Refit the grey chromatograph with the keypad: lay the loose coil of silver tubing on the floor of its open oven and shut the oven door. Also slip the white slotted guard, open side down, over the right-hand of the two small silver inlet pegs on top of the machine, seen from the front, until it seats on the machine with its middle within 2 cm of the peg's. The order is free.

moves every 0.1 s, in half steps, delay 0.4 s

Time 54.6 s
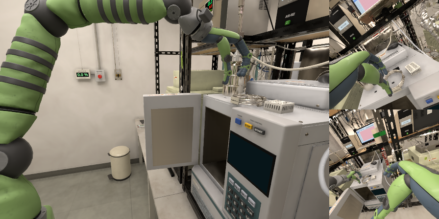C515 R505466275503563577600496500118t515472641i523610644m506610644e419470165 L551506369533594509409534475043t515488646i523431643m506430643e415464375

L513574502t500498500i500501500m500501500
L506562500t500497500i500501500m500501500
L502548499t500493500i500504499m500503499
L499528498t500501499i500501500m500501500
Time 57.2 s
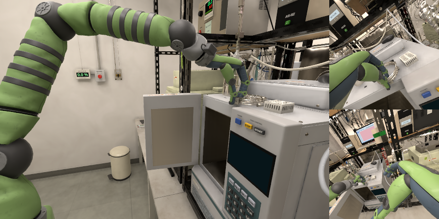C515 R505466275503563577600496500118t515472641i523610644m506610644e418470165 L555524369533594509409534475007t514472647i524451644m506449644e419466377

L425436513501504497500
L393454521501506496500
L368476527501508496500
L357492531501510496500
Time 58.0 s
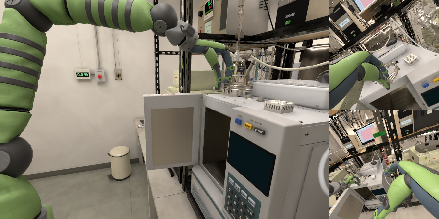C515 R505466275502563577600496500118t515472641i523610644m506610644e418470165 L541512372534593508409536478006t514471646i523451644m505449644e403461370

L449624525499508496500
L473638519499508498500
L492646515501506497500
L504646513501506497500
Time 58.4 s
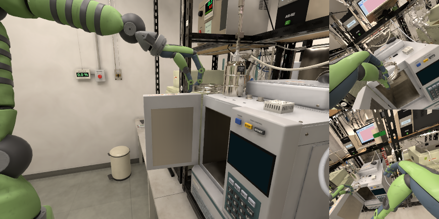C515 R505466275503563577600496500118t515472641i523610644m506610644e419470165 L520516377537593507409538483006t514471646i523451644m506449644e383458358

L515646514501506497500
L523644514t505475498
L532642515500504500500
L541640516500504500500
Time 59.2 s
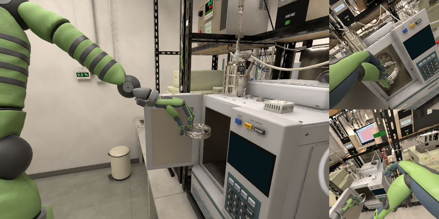C515 R505466275503563577600496500118t515472641i523610644m506610644e418470165 L517558383540591504409540490006t515471646i523451644m506449644e397461370

L535590510
L523566507
L512536505501502497500
L505518503
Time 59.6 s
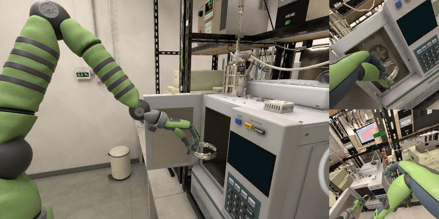C515 R505466275503563577600496500118t515472641i523610644m506610644e418470165 L525580385540592504409540491006t515471647i523451644m506450644e419466377

L500504500
hold
hold
hold
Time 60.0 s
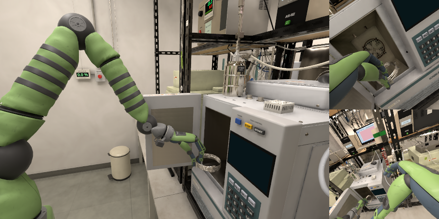C515 R505466275503563577600496500118t515472641i523610644m506610644e418470165 L530592387540592504409540491006t515471647i523451644m506450644e432473381

hold
hold
hold
L499498498
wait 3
L507498502
L521502506500500500500
L546506513
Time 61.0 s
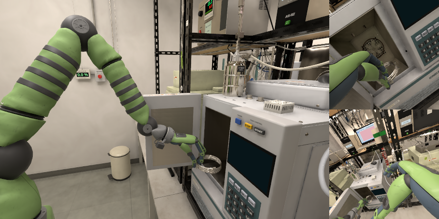C515 R505466275503563577600496500118t515472641i523610644m506610644e419470165 L530593387541591504409541492006t515471647i523451644m506450644e433473381

L569512518499500503500
L592516525
L606522529499500504500
L606530529499500504500
L596536526499500504500
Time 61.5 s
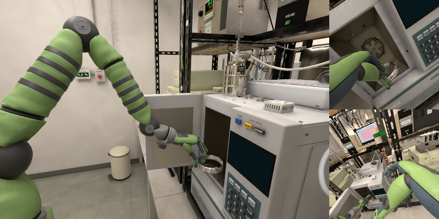C515 R505466275503563577600496500118t515472641i523610644m506610644e419470165 L533594387540591504409541492006t515471647i523451644m506450644e435474382

L573544519499500504500
L550546513501500504500
L528544508501500504500
L514536504501500504500
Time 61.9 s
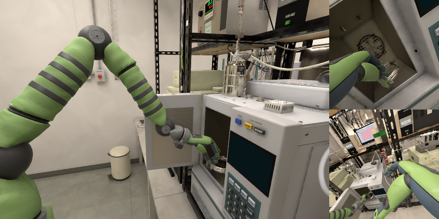C515 R505466275503563577600496500118t515472641i523610644m506610644e418470165 L548597391538592503408538492006t515471647i523451644m506450644e445481383

L504524501
hold
hold
hold
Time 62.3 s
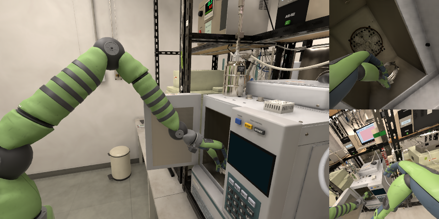C515 R505466275503563577600496500118t515472641i523610644m506610644e418470165 L558605394535594503407535492006t515471647i523451644m506450644e454489385

hold
hold
Lt500503500i499494500m500494499
Lt500504500
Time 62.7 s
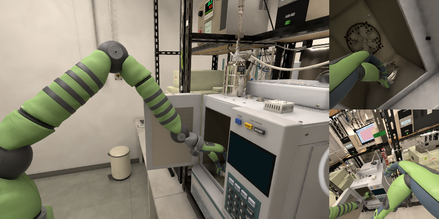C515 R505466275503563577600496500118t515472641i523610644m506610644e418470165 L559608394534594503406534492006t515471647i523451644m506450644e456491385

Lt500506501i499487504m499490503
Lt499506501i498487504m499487505
Lt499506500i498486503m499487504
Lt500504499i499486502m500487504
Lt501501499i500486502m500487503
Lt501496499i501486501m501487502
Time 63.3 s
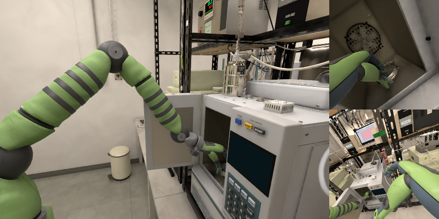C515 R505466275503563577600496500118t515472641i523610644m506610644e418470165 L559607394534594503406534492017t515472647i522440647m506441645e456491385

Lt501494499i501488500m500489500
Lt501494500i501489500m500490500
Lt501498500i501489499m500490499
Lt500503501i501491499m500490499
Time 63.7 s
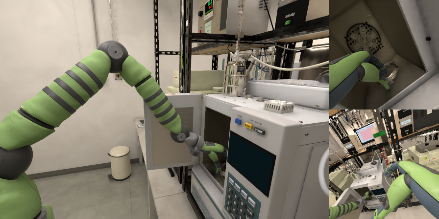C515 R505466275503563577600496500118t515472641i523610644m506610644e418470165 L559608394534594503406534492036t515474646i521422650m505423651e456491385

Lt499506501i501492498m500490499
Lt499509501i501491498m500490498
L497496499t499509501i501491498m500490498
L496486499t499506501i501491498m500490498
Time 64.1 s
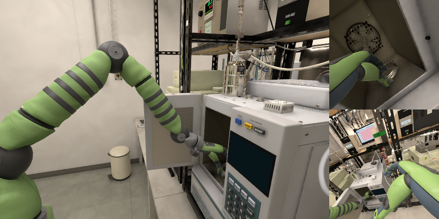C515 R505466275503563577600496500118t515472641i523610644m506610644e418470165 L559608394534594503406534492045t516468646i522407649m505410650e456491385

L491470499t500501500i501491497m500490497
L475446495t501493499i500492497m500491497
L455426489t501491499i500494498m500494498
L418426480500504500500i500497499m500496499
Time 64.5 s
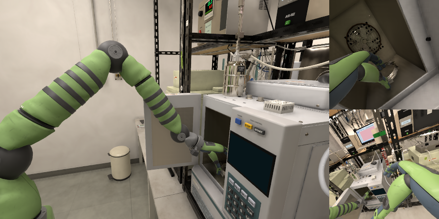C515 R505466275503563577600496500118t515472641i523610644m506610644e418470165 L559607394534594503407535492062t515474648i523396647m505397648e456491385

L388438472500506500500
L364452468500508500500i500499499
L355458466500508500500m501500499
L349458468498508501500
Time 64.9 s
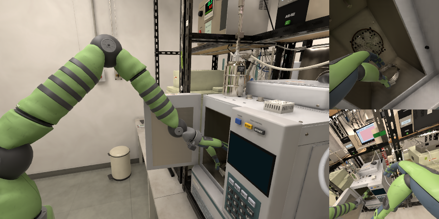C515 R505466275502563577600496500118t515472641i523610644m506610644e418470165 L555600393534594503406535492067t516468647i524387644m505387645e451486384

L349454474498508501500
L350448483498510501500
L353442492500510500500
L354436502500510500500
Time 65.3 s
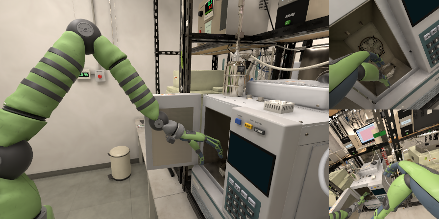C515 R505466275502563577600496500118t515472641i523610644m506610644e418470165 L535592389535594502406535496066t516467647i524386643m506385644e436476383

L356432510500510500500
L359428519498510501500
L361424525498510501500
L362422529499510503500
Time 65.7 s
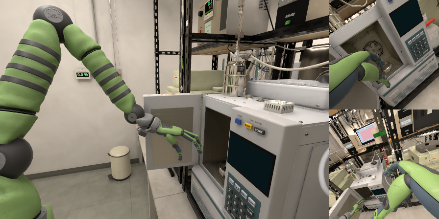C515 R505466275502563577600496500118t515472641i523610644m506610644e419470165 L513584387535594500406535500066t516467647i524386643m506386644e415467380

L363422531499510503500
L364422533501510502500
L364422533501510502500
L365424537499510503500
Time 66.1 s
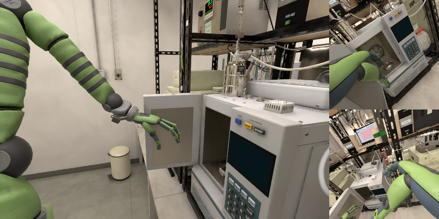C515 R505466275502563577600496500118t515472641i523610644m506610644e419470165 L491573389536593498407536505066t516467647i524386643m506386644e392461370

L367424544499512503500
L379426563499512503500
L398428589499512503500
L424436616499510503500
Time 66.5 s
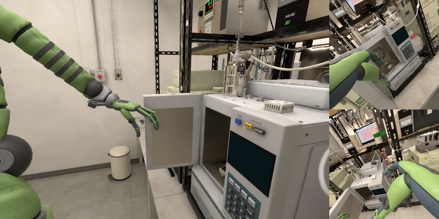C515 R505466275503563577600496500118t515472641i523610644m506610644e419470165 L471561394536593497407537510066t516467647i524386643m506386644e375459355

L450444635499510503500
L485454643501508502500
L516464638500508500500
L558478610
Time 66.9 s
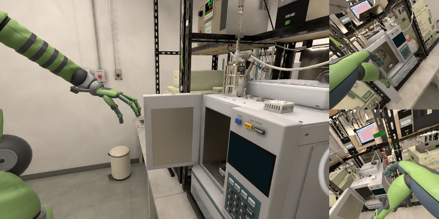C515 R505466275503563577600496500118t515472641i523610644m506610644e419470165 L453549404536593494408537516066t516467647i524386643m506385644e368459345

L587490575
L591498543
L574502521
L545502509
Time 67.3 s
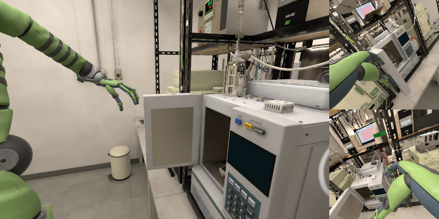C515 R505466275503563577600496500118t515472641i523610644m506610644e418470165 L451542425535593492409536520066t516467647i524386643m506385644e377459357

hold
hold
L502498499
hold
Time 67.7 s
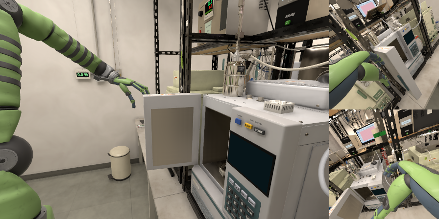C515 R505466275503563577600496500118t515472641i523610644m506610644e418470165 L464542432535593491409536521066t516467647i524386643m506385644e386461368

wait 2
L501498485
L503498470
L506498439500504500500
L508498413500506500500
L514498391500508500500
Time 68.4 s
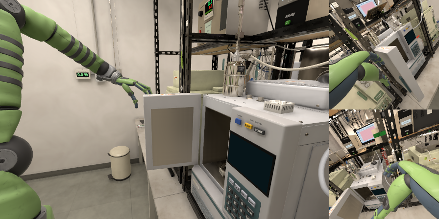C515 R505466275503563577600496500118t515472641i523610644m506610644e418470165 L466542433535593492409536521066t516467647i524386643m506385644e387461369

L522498378500508500500
L532498375500508500500
L540500376500510500500
L552500381500510500500
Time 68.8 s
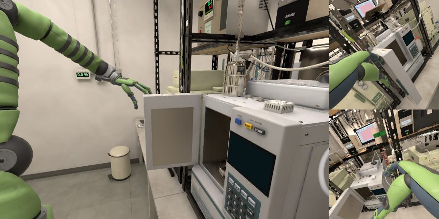C515 R505466275503563577600496500118t515472641i523610644m506610644e419470165 L466542426535593492409536522066t516467647i523386643m506385644e383460365

L563500388499510498500
L576500394499510498500
L584498402499510498500
L593498410499510498500
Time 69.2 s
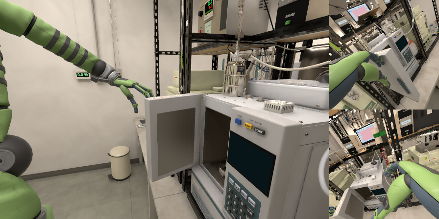C515 R505466275503563577600496500118t515472641i523610644m506610644e418470165 L470542407535593490410536526066t516467647i523386643m506386644e376459357

L600498418499510498500
L604500429499510498500
L603500442499508498500m499499500
L599500454499508498500
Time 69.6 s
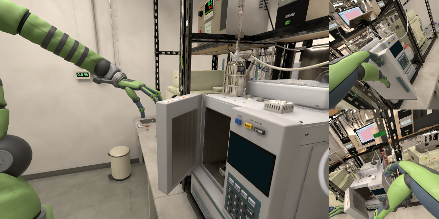C515 R505466275503563577600496500118t515472641i523610644m506610644e418470165 L481542390535593488412536530066t516467647i524386643m506385644e374459355

L592498465499506498500
L584498473499506498500
L574498481500506500500m501500500
L565498486
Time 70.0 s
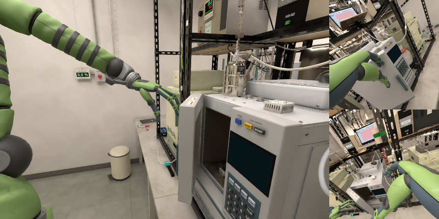C515 R505466275503563577600496500118t515472641i523610644m506610644e418470165 L496542379534593486414537535066t516467647i524386643m506386644e381459360

L556498491499504498500
L549498495499504498500
L543500497
L539498498
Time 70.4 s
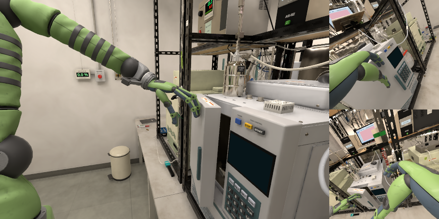C515 R505466275503563577600496500118t515472641i523610644m506610644e418470165 L510542374534593485415537537067t516467647i524386643m506385644e390460366

L535500499500502500500
L532498500
L525498500
L517498501499502498500
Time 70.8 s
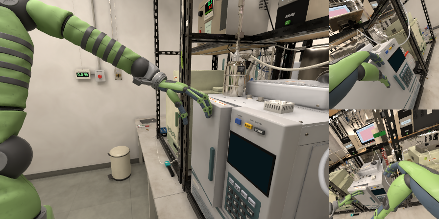C515 R505466275503563577600496500118t515472641i523610644m506610644e418470165 L518542372534593484416537539067t516467647i524386643m506385644e397461370

hold
Lm497496499
L502500499m496492499
Lm494489498
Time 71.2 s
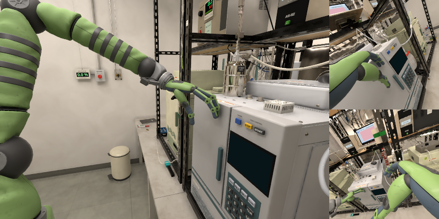C515 R505466275503563577600496500118t515472641i523610644m506610644e418470165 L524542372533593484416537540066t516467647i524386643m507386644e402462373

L502500499501498502500m493487497
Lm493487497
Lm494487497
L503496501m496487497
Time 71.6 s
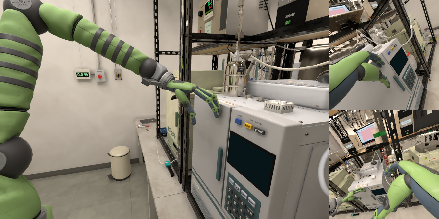C515 R505466275503563577600496500118t515472641i523610644m506610644e418470165 L525542372534592483417539541065t516467647i524386643m507389645e403462373

L495490497501500502500m498487497
L485482492503502501500m499488496
L469462481507506502500m500489496
L457440472511512501500m502494497
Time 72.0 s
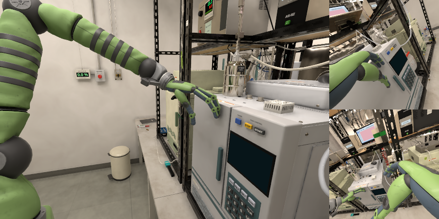C515 R505466275503563577600496500118t515472641i523610644m506610644e418470165 L524542372534592483418538542066t516467647i524386643m505387645e402462373

L472412471515518501500m503504501
L500390475519524500500m501508503
L536378482521528502500m500508503
L562378485523530501500
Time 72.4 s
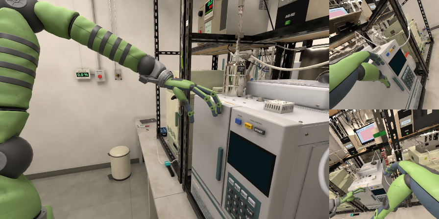C515 R505466275503563577600496500118t515472641i523610644m506610644e418470165 L522539371534593484418537544071t516467647i524386643m504376641e400461372

L584394482523534501500
L602414478525536500500
L615440472527538500500
L624460469527538500500e648534512
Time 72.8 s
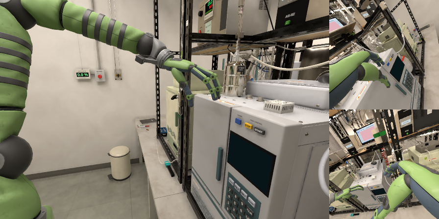C515 R505466275503563577600496500118t515472641i523610644m506610644e418470165 L522523367532594489425532557067t516467647i524386643m506384644e396460369

L630480465529538499500e661538491
L631490465529538497500e667542470
L625496463527536498500e662548455
L611498467525534498500e649554449
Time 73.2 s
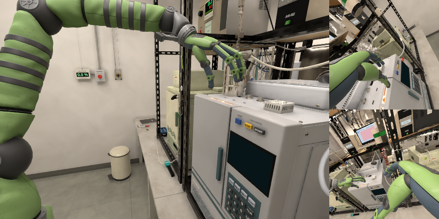C515 R505466275503563577600496500118t515472641i523610644m506610644e418470165 L538510364530595496437522575067t516467647i524386643m506385644e411463373

L585498471520526498500e623546451
L560498479514520498500e589538457
L534496487
L515496495504506499500
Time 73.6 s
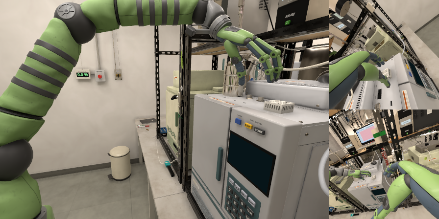C515 R505466275503563577600496500118t515472641i523610644m506610644e418470165 L558509359530595504454511588067t516467647i524386643m506385644e436469371

hold
L500498500502500499500
hold
hold
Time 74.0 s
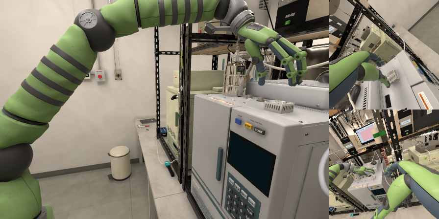C515 R505466275503563577600496500118t515472641i523610644m506610644e418470165 L568509356531595508464504593067t516467647i524386643m506385644e453476363

L501512502
L507528502500502500500e508504491
L514554504e512504486
L516572505e517506480
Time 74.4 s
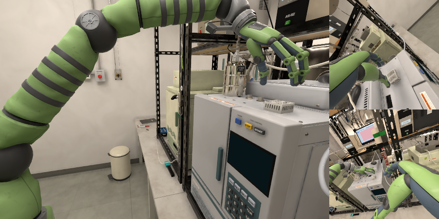C515 R505466275503563577600496500118t515472641i523610644m506610644e418470165 L568508356532594509464504593067t516467647i524386643m506385644e454476362

L514574504500502500500e513502481
L506562505e507500483
L501540502e504498486
hold
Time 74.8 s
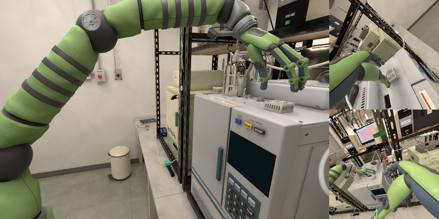C515 R505466275503563577600496500118t515472641i523610644m506610644e418470165 L570513356532595508465504594067t516467647i524386643m506385644e455477362

hold
hold
hold
L498498501
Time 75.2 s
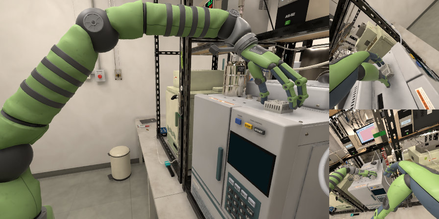C515 R505466275503563577600496500118t515472641i523610644m506610644e418470165 L571523357532595508465504594067t516467647i524386643m506385644e456477359

Lt502490499i500505501m500506500
Lt502487499i500506501m500507501
Lt502487499i500506501m500507501
Lt502487498i500504500m500506500
Lt502487498i500504501
Lt502488497i500504500
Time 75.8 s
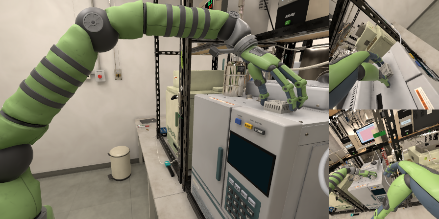C515 R505466275503563577600496500118t515472641i523610644m506610644e418470165 L571523357532595508465504594064t516465647i524387643m506386644e456477358

Lt502488497i499506501m500505500
Lt502488497i499507501m500507500
Lt502488497
hold
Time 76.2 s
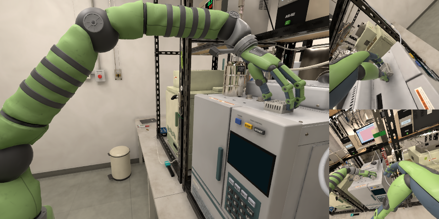C515 R505466275503563577600496500118t515472641i523610644m506610644e418470165 L571523357532595508465504594043t518450646i524392644m506393644e456477358

hold
L496486499
L494474502
L493456513500494500500e503496482
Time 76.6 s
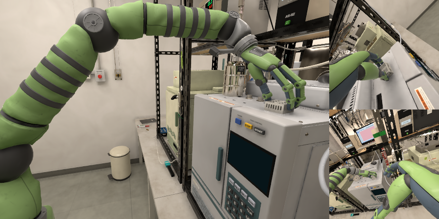C515 R505466275503563577600496500118t515472641i523610644m506610644e418470165 L571523357532595508465503594041t520448645i523392643m506393644e456477358

L493448530500486500500e503494476
L494456554500474500500e498492482
L499472576500464500500
L503490596500456500500
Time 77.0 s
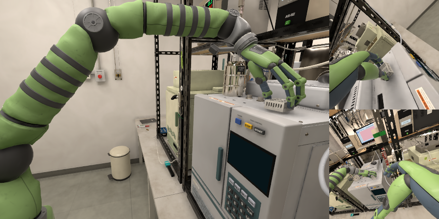C515 R505466275503563577600496500118t515472641i523610644m506610644e418470165 L571522357532595508465504594041t520448645i523392643m506393644e456477358

L509502608500456500500
L517508608501460497500
L523510600501468497500
L523510579
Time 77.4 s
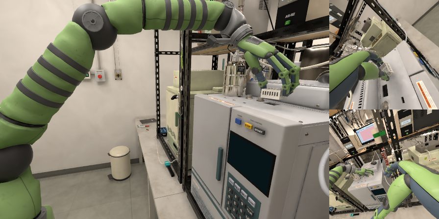C515 R505466275503563577600496500118t515472641i523610644m506610644e418470165 L571516365530595512453503588041t520448645i523392643m506393644e456476356

L518508557500488500500
L511504534
hold
hold
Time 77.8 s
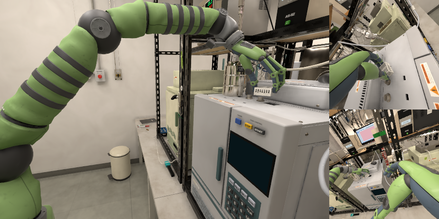C515 R505466275503563577600496500118t515472641i523610644m506610644e418470165 L574517382527595518436504577041t520448645i523392643m506393644e458478358

hold
hold
L498506501
L498514501
